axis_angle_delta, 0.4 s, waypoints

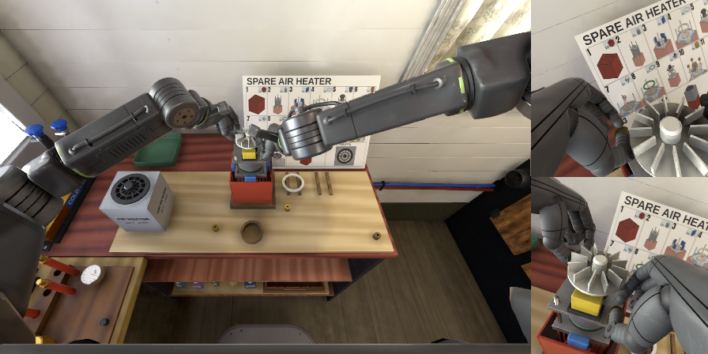R 512 7 1023, 4 43 -90, 99 -12 -1, 1, tips 14 30 91, 15 49 93, 6 36 62, -8 34 55, -18 33 50. L 578 72 1022, -5 -42 -90, -100 9 2, 0, tips 14 -30 91, 15 -49 92, 5 -36 62, -8 -34 56, -18 -33 50. Base. Head 0 53. Camera 129 0 1431, 60 0 -80, 0 -100 0

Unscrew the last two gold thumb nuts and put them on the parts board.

right position: -0.1 0.1 -0.6; rotation: -0.01 -0.02 -1.00 41.2; gripper: 0.0; thumb: 0.0 0.0 -0.1; index: 0.0 0.0 -0.1; middle: 0.0 0.0 -0.1; ring: 0.0 0.0 0.0; little: 0.0 0.0 0.0
left position: -0.2 0.2 -0.5; rotation: -0.02 -0.01 -1.00 43.1; gripper: 0.1; thumb: 0.0 0.1 -0.1; index: 0.0 0.0 -0.1; middle: 0.0 0.0 0.0; ring: 0.0 0.0 0.0; little: 0.0 0.0 -0.1
base: 0.0 0.0 0.0
